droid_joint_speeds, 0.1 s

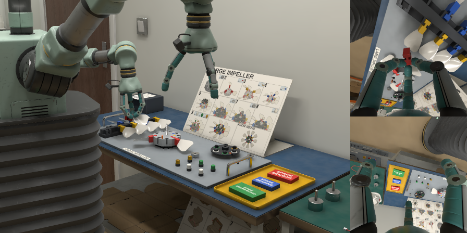R joints -17 133 25 111 -79 93 95, 390 -347 342, 0 0 -100, 0 100 0, 142, tips 0 -82 147, 71 41 147, -71 41 147. L joints 69 54 -67 117 -139 115 98, 449 251 112, 7 -8 -99, 24 97 -6, 8, tips 0 14 146, 10 -8 145, -7 -5 143. Torso joints 356. Base. Camera -177 -1342 584, 43 86 -27, 89 -45 0

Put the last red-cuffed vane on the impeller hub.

[0.00, 0.00, 0.00, 0.00, 0.00, 0.00, 0.00, 0.00, 0.000, 0.000, 0.000, 0.000, 0.000, 0.000, 0.000, 0.000, 0.000, 0.04, -0.59, 0.05, -0.50, -0.73, 0.32, 1.60, 1.00, 0.000, 0.000, 0.000, 0.000, 0.000, 0.000, 0.000, 0.000, 0.000, 0.000, 0.000, 0.000, 0.00]
